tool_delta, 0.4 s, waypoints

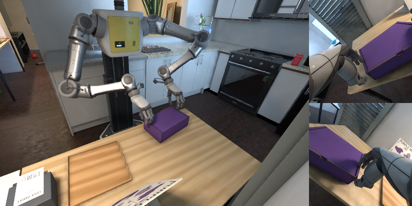R -24 511 634, 11 99 -11, 65 -16 -74, 46, tips 13 20 134, 25 83 136, 6 81 136, -11 82 131. L 159 510 795, 11 99 -12, -65 16 74, 50, tips 13 -18 134, 25 -84 136, 7 -83 135, -11 -84 131. Base. Camera 1397, 3 53 85, 100 -5 0

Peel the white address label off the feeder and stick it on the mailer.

R405502465491498503485t502506500i500491500m500494500r499492500 L540480467496503542488t500491500i500507500m500504500r500504500 B500500500
